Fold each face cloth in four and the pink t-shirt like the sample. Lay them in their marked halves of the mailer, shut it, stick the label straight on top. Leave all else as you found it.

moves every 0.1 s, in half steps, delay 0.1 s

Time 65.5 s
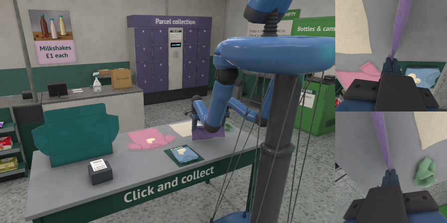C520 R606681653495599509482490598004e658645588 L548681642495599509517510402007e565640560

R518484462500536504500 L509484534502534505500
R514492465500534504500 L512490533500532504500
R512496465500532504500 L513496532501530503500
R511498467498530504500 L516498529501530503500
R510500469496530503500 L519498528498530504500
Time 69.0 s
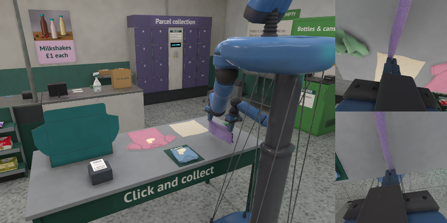C520 R611679619494599511588500547004e677646570 L583679671494599511412500453003e578625586

R482518491498500499500 L482520491
R479524489 L479524489498502499500
R477526488496500498500 L477528488498502499500
R476528485 L475528487496500498500
R476530485496500500500 L475528487
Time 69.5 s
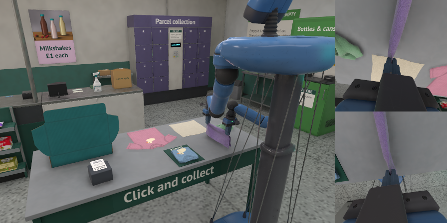C520 R606685616496600509588500547004e676646572 L578686669496600509412500453003e576626584

R473532486496500500500 L473532486496500498500
R472534485496502498500 L472536485496500498500
R473536483496500498500 L472536485496500498500
R470536484496500498500 L468536483496500498500
R470536484495500497500 L470536484496500498500
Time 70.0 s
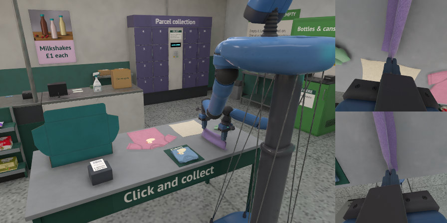C520 R597696612497600505588500547004e671646575 L569696664498600505412500453003e571628582

R470536484 L470536484
R470534484496500500500 L472534485498502499500
R473532483 L472532485496502498500
R474530484496502498500 L472532485496500498500
R473530486 L473530486
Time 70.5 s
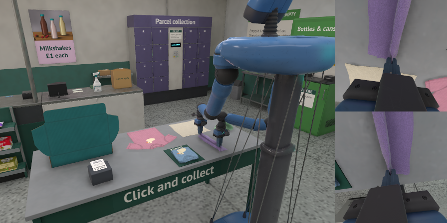C520 R589706607499600502588500547004e664646578 L561706660500600502412500453003e567628582

R473528486497500501500 L473528486498500499500
R480524487 L479524489
R484516492498500499500 L486516493
R494508494 L493508496499500502500
hold
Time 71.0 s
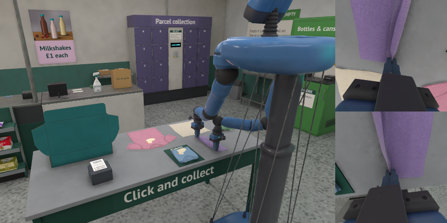C520 R584711605500600500588500547004e660646580 L556710658500600501412500453003e565628582

R500502500
hold
R502498501 L498504499
R507482504502500501500 L506488501502500501500
R516464508504500502500 L515468506504500502500
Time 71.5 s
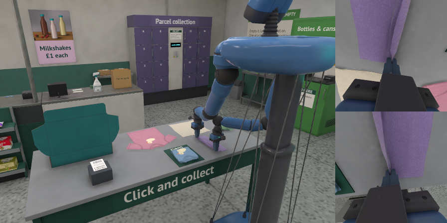C520 R585709605500600501588500547004e661646579 L557710658500600501412500453003e566629581

R526446511505502503500 L525446513505502503500
R533434515507502504500 L532434517507502504500
R536434517509500505500 L536432517509500505500
R537436520509500505500 L536436517506500506500
R537438520508500502500 L539438521507500504500
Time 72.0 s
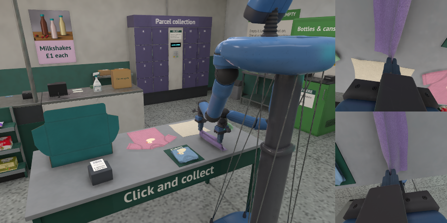C520 R593693610495600508588501547004e669647576 L565693662496600508412500453003e570631578

R538442522508500502500 L540440523507500504500
R541446524507500504500 L540444523507500504500
R546446524507502504500 L543446525507500504500
R549448523509502505500 L548448525509500505500
R549450523510500503500 L550450524509500505500
